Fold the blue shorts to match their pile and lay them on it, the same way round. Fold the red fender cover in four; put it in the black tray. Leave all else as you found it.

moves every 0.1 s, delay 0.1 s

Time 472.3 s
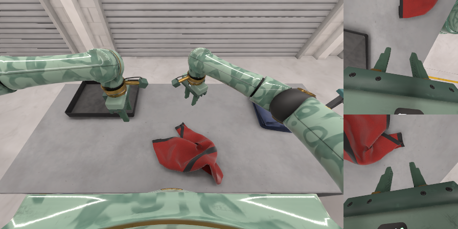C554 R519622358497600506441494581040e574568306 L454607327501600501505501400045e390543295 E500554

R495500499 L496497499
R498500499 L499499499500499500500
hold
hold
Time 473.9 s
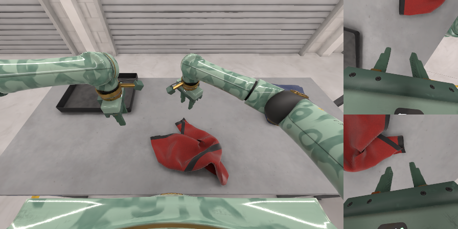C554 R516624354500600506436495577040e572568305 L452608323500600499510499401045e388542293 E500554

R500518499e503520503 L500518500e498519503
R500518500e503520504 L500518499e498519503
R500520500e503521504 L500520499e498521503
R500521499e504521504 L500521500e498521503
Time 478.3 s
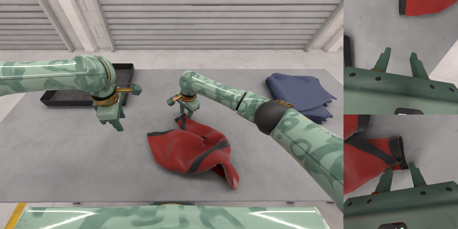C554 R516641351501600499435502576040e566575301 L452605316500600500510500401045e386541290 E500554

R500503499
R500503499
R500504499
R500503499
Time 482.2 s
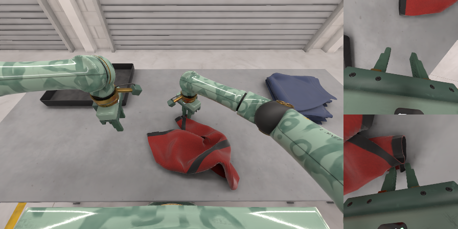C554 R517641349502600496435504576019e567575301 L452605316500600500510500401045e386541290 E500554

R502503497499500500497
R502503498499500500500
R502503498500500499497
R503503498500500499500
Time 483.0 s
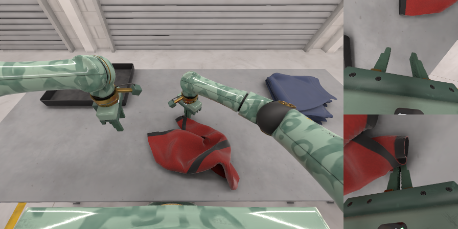C554 R519641348503600495435506576005e568575301 L452605316500600500510500401045e386541290 E500554

hold
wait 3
R502496499501501500500
R504489499502502501500
R505481500503503502495
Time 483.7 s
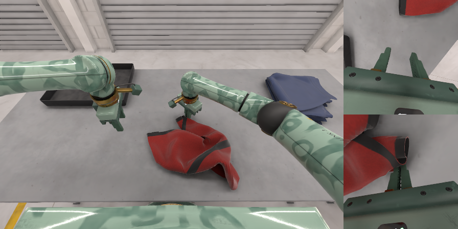C554 R519641348503600496435505576004e569575301 L452605316500600500510500401045e386541290 E500554

R507477500503504503500
R509476499501505503500
R511478498499507502500
R514480497499509502500
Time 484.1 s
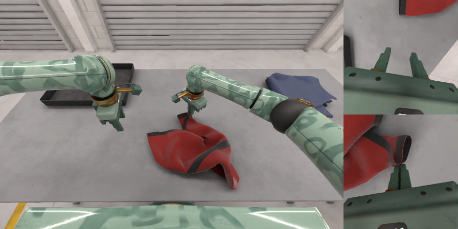C554 R522632348500600500440500580003e577572301 L452605316500600500510500401045e386541290 E500554

R516481497499509502500
R519482496498508502500
R522483496498508503500
R522485496498508503500
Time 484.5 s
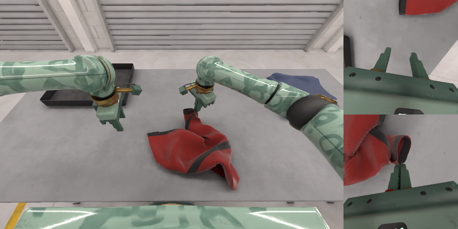C554 R529623346496600498450500587003e585567300 L452605316500600500510500401045e386541290 E500554

R521488495498507502500
R517492496499506501500
R513495497
R507497498500502500500
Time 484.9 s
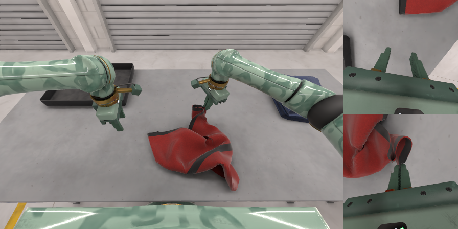C554 R538618345493600497460500592003e594565297 L452605316500600500510500401045e386541290 E500554

hold
hold
hold
R505496499499501501500
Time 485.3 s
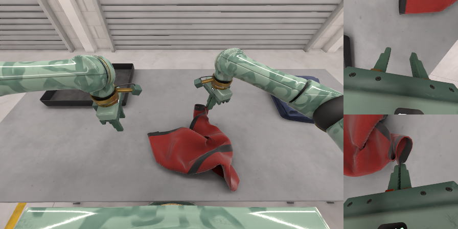C554 R539617344492600497462500592003e596564296 L452605316500600500510500401045e386541290 E500554

R511492499499503501500
R517489498500504501500
R521487497500505502500
R522485497499505502500
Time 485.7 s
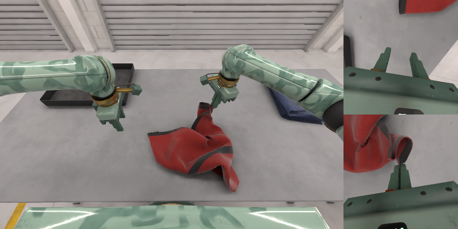C554 R545614344491600497466500594003e600562295 L452605316500600500510500401045e386541290 E500554

R522485497499505502500
R522486496499505502500
R522486496499505502500
R523486496499505502500
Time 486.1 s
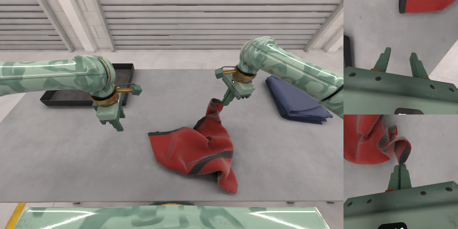C554 R555608342487599497473500596003e608559290 L452605316500600500510500401045e386541290 E500554

R523486497499506502500
R523486497499506502500
R522487496499505501500
R522487496500504501500
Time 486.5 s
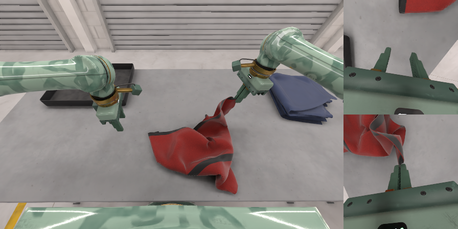C554 R565602341484599497481500598003e615555285 L452605316500600500510500401045e386541290 E500554

R523487496500504501500
R524487496499504501500
R524487496499503501500
R523487496500503501500
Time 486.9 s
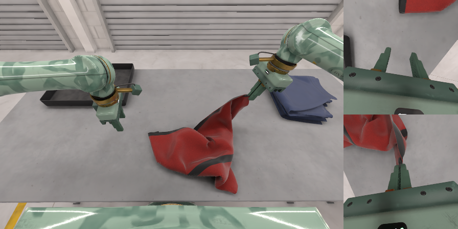C554 R575596340482598497487501599003e620551280 L452605316500600500510500401045e386541290 E500554

R523488496
R524488496500503500500
R524487496500503501500
R523488496500503501500
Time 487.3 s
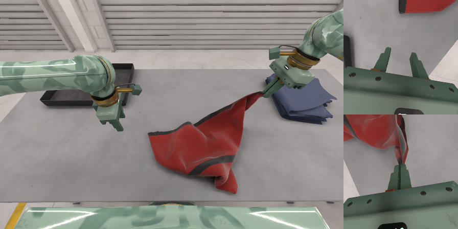C554 R585591338481598498491500600003e624548274 L452605316500600500510500401045e386541290 E500554

R523488496500503500500
R524488496499503500500
R524488496499503500500
R522489495500502501500
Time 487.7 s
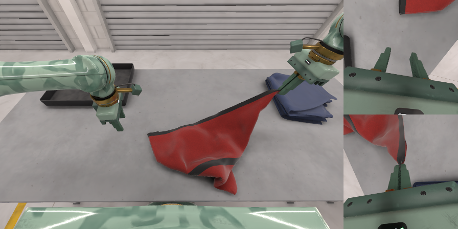C554 R596586336480598498495501600003e627545270 L452605316500600500510500401045e386541290 E500554

R519491496500502501500
R515492497500502500500
R511494498
R506497499500501500500
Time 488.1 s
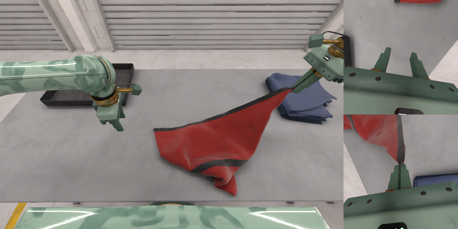C554 R603582335479598499498501600003e629543267 L452605316500600500510500401045e386541290 E500554

hold
hold
hold
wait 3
L509500502
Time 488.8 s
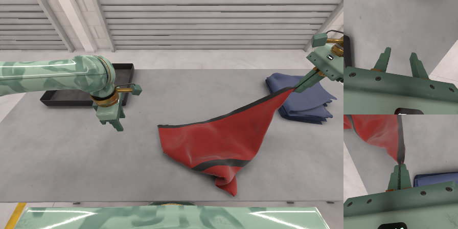C554 R604582335479598499498501600003e629543266 L452605316500600500510500401045e386541290 E500554

L520500505500501500500
L530501508
L537502510500501500500
L538504509500501500500
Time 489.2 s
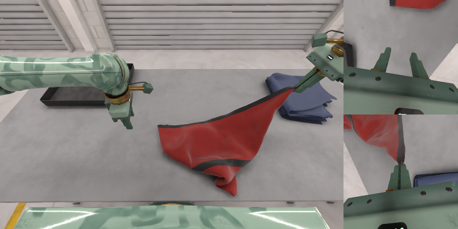C554 R604582335479598499498501600003e629543266 L462606319500600500509500400045e392541295 E500554

L537505509500502500500
L535506509
L534506509501501499500
L532508508501502499500
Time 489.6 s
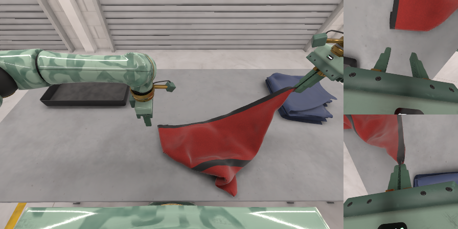C554 R604582335479598499498501600003e629543266 L478608323499600499507499400045e408543304 E500554

L531509508
L530511509500501499500
L530514509500502499500
L529520509500502500500
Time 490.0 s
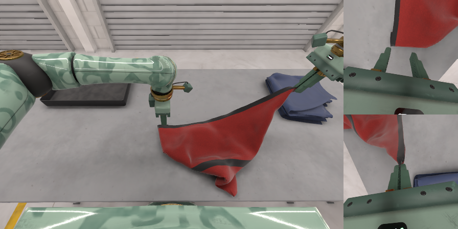C554 R604582335479598499498501600003e629543266 L492613327500600499505499400045e422546308 E500554

L528526508500502500500
L524530507500502499500
L518532505500501499500
R499499499 L511531502
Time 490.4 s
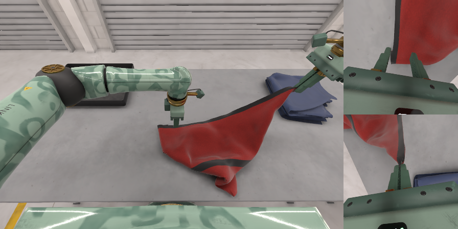C554 R604582335479598499498501600003e629543266 L503625331500600498502498400045e435554308 E500554

L506528500
L502523500500501500500
L500517500
L499508500
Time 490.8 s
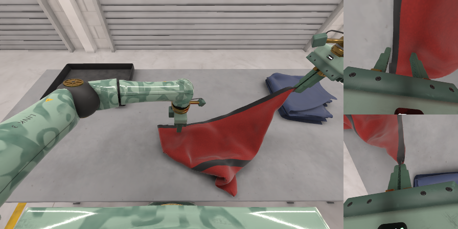C554 R604582335479598499498501600003e629543266 L506636331500600497501497400045e441562306 E500554

L500502500
hold
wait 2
L499503499
L500507499
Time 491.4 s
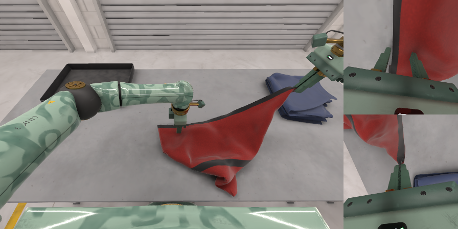C554 R604582335479598499498501600003e629543266 L506638331500600498501498400045e442564306 E500554

L500509500
L500508500
L500506499
L500504499
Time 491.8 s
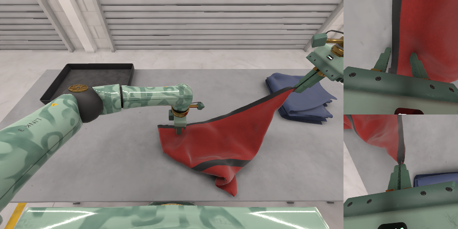C554 R604582335479598499498501600003e629543266 L506641331500600497501497400045e442566305 E500554

hold
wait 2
L499502499
hold
hold
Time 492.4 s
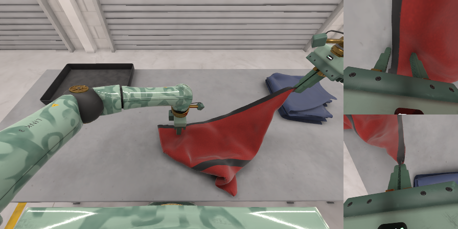C554 R604582335479598499498501600003e629543266 L506642331500600497501497400045e442566305 E500554

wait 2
L500502499501500500500
L500503499501500500497
L500503498
L499502498500500500496
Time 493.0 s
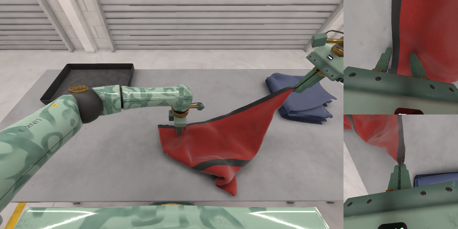C554 R604582335479598499498501600003e630543266 L506642331500600498501498400042e442566305 E500554

L499502497
L499502497500500500496
L499503497
L500502497500500500497
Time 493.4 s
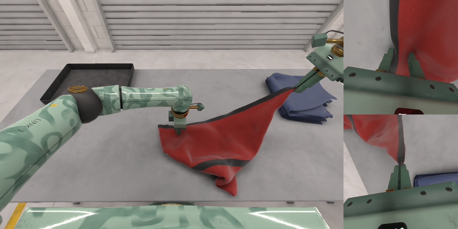C554 R604582335479598499498501600003e629543266 L506642330500600498501498400034e442566305 E500554

hold
L499503497500500500496
L499502497
L499502497500499500497
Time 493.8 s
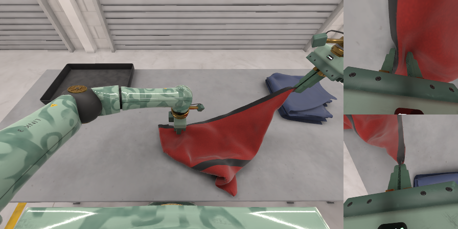C554 R604582335479598499498501600003e629543266 L506642329501600497501497400027e441566305 E500554

L499503497
L499503497500500500497
L499502496
L500502497499500501496
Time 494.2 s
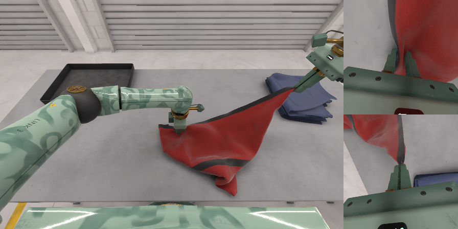C554 R604582335479598499498501600003e629543266 L506642329501600497501497400020e441566305 E500554

L500503497
L499503497499500500497
L499502497
L499502497499500500493
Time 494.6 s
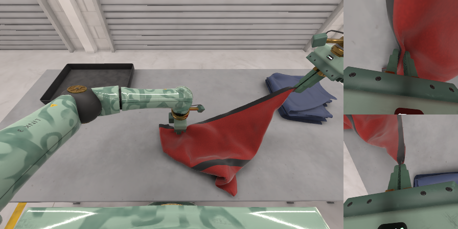C554 R604582335479598499498501600003e629543266 L506642328500600496502496400013e441566305 E500554

L499502496500500500493
L499503496500500500494
L499502497500500500494
L499503498500500500495
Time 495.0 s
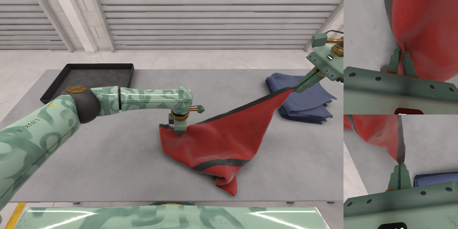C554 R604582335479598499498501600003e629543266 L506642327501600496501496400010e441566305 E500554

hold
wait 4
L498496499500500501500
R499499500 L497489500
R497499500 L495481501501500500500
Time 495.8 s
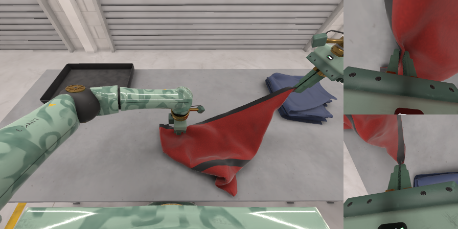C554 R604582335479598499498501600003e629543266 L505640326500600496501496400010e440566305 E500554

R496499500501500500500 L494476502502500500500
R495499500 L493475502502500501500
R495499500 L492476502502500501500
R494500500 L491477502
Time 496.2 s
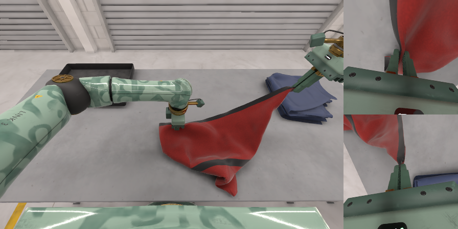C554 R602582335479598500498500600003e629543266 L503630327500600499501499400010e436560307 E500554

R493500500 L489478503
R492500500 L487479502
R492500500 L486479502
R491500500 L485480503
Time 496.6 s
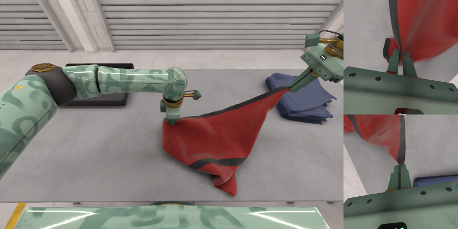C554 R599582335479598500498500600003e629543267 L498621328500600500501500400010e431553308 E500554

R490501500 L483481503
R489501500 L481481503
R488502499 L480482503
R487502499 L479483504
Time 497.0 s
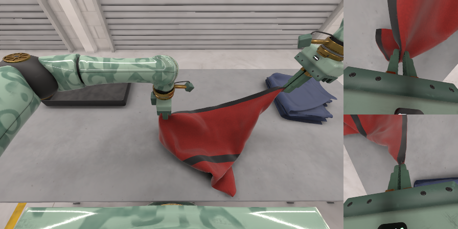C554 R595582335479598500498500600003e628544268 L490612330500600500501500400010e424548308 E500554

R486502499 L478484504
R487502500 L479485504
R488502500 L480488503
R490501500 L484491502
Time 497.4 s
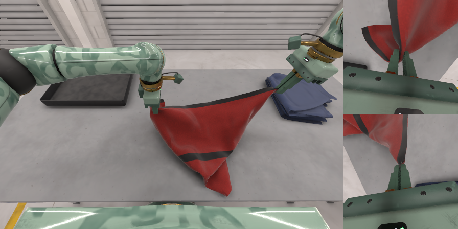C554 R589584336479598500498500600003e628544270 L481606332500600500501500400010e415543306 E500554

R493500499 L488494502
R497500499 L494496501
L498498500
hold
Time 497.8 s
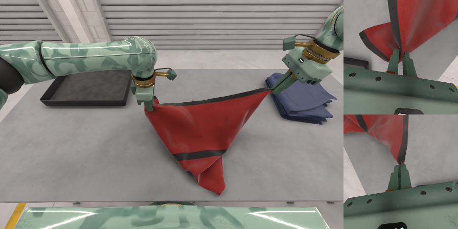C554 R587584335479598500498500600003e627545271 L477603332500600500501500400010e411541305 E500554

hold
hold
hold
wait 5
R502500500 L504504499500497500500
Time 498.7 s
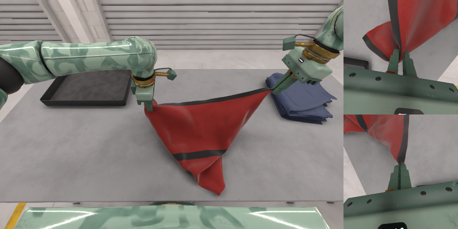C554 R587584335479598500498500600003e627545271 L477604332500600500501500400010e411541305 E500554

R504501500 L508509499500494500500
R507502500 L513513499500492500500
R509503500 L516516498500490500500
R509503499 L517518498501489500500
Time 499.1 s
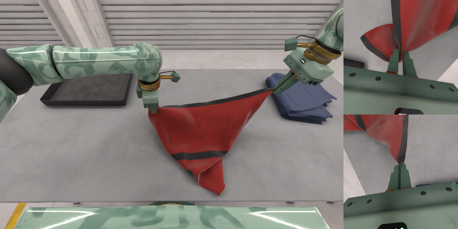C554 R589585336479598500498500600003e627545270 L481608332499600499511499401010e414543306 E500554

R509502499 L517517498501489500500
R509502499 L517517498500488499500
R509502499 L517517499500489499500
R509502500 L517518498501491500500
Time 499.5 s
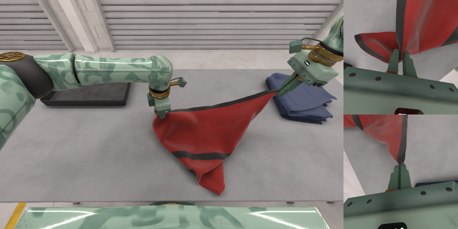C554 R593586335479598500498500600003e628545269 L489616332500600499529499404010e421547308 E500554

R509502500 L517518497501493500500
R509503499 L518517498500494500500
R509502499 L518517498500494500500
R508502499 L518516498501494499500
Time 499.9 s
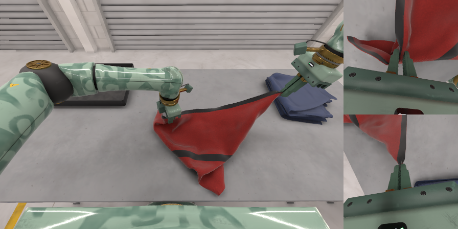C554 R597588335479598500498500600003e629545267 L496624331499600499539500408010e430552308 E500554

R508502499 L517516498501494499500
R508503499 L517517499500494500500
R509503499 L518517498500495500500
R509503498 L516515499
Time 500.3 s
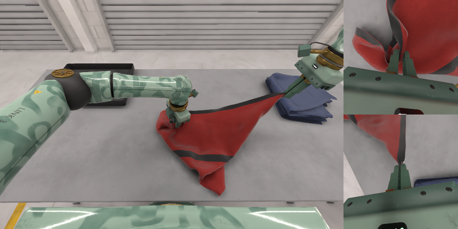C554 R601589335479598500498500600003e629546266 L504632331499600499547500412010e438557308 E500554

R507502498 L514514499
R505502499 L511511500
R504501500 L508507500
L504503500
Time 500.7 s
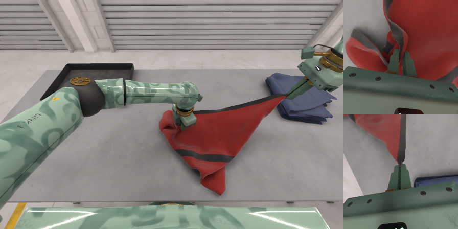C554 R604590335479598500498500600003e630546265 L510638331499600500548500412010e445561306 E500554

R500500499
L500500499
hold
R500499500
hold
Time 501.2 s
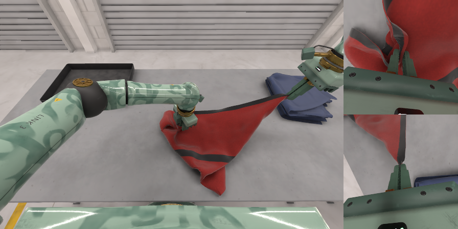C554 R604591335479598500498500600003e630546265 L511638331500600500548500412010e446562306 E500554

hold
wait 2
R499497499 L495494500
R497495499501500499500 L490487500501501500500
R495493500 L486480501
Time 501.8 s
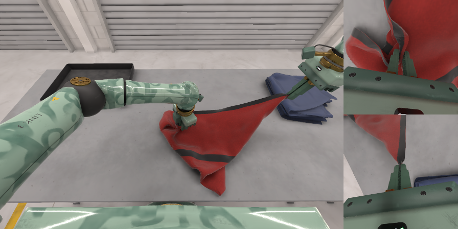C554 R604590335479598500498500600003e630546265 L509636331500600500548500412010e445561306 E500554

R494491500501501499500 L483475500501502500500
R493491499502501499500 L481473501501502500500
R492491499 L481474500501502500500
R492490500501500499500 L481474500501502500500
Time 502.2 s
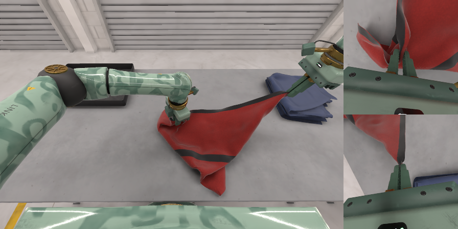C554 R601587335481598503499497600003e630545265 L502626331500600503545502411010e436554308 E500554

R492490500501500499500 L481474501501502500500
R491491500502500499500 L480474501501502500500
R491490500 L480474500501502501500
R490489500502500500500 L480474501502502501500
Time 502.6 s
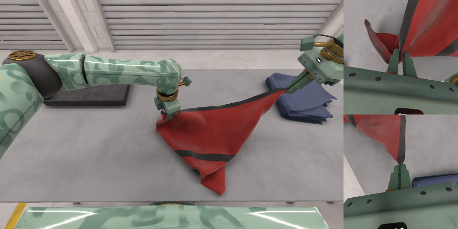C554 R598583335483598505499495600003e630544266 L493614331501600505543504410010e426547309 E500554

R489490500504500500500 L480475501503502501500
R487490500504500500500 L479475501504502501500
R486489500504500500500 L478475501504503500500
R485489500504500500500 L478476502503503500500
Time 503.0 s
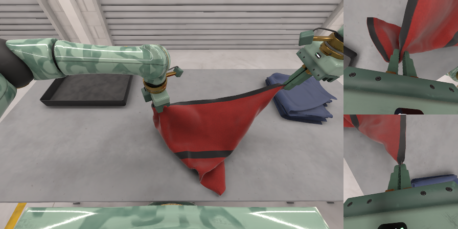C554 R592578335483598509499490600003e629543266 L484603332500599510540509409010e417539307 E500554

R485490500504500500500 L478476502503502501500
R486490500504500501500 L478475501503502501500
R486489500504500501500 L479475501503502501500
R485488501504500500500 L479475502504503501500
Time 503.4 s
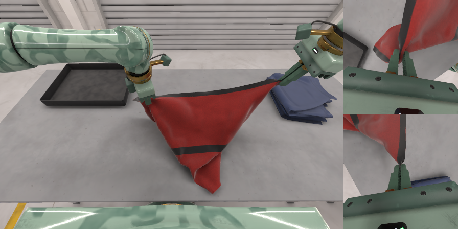C554 R586574336482597515499484599003e629542267 L475592333500599515536514408010e407532303 E500554

R486488501503500500500 L480474502504503500500
R487488501503500500500 L481474502503502500500
R488487501504500500500 L482474502503502501500
R489487501504500500500 L483473502504502501500
